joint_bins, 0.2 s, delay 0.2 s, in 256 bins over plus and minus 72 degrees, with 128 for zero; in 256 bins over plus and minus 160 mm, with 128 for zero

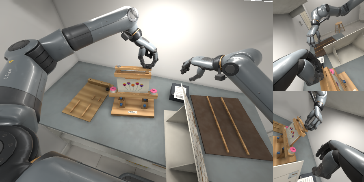R joints 41 52 -32 108 73 -57 -5, 623 -95 298, 15 21 -97, 58 77 26, 34, tips 17 22 123, 26 72 125, 6 73 125, -15 72 121. L joints 73 58 -57 88 115 -71 -28, 605 112 326, -17 -5 -98, -29 96 0, 17, tips 17 -31 123, 25 -63 124, 6 -66 124, -14 -43 56. Torso joints 692. Base. Head 17 49. Camera 124 22 684, 63 19 -75, 29 -96 0

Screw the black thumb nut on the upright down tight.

128 128 128 128 128 128 128 91 128 128 128 128 128 128 128 128 128 128 128 128 128 130 127 132 125 132 135 5 128 128 128 128 128 128 128 128 128 128 128 128 128 128 128 128 128 128
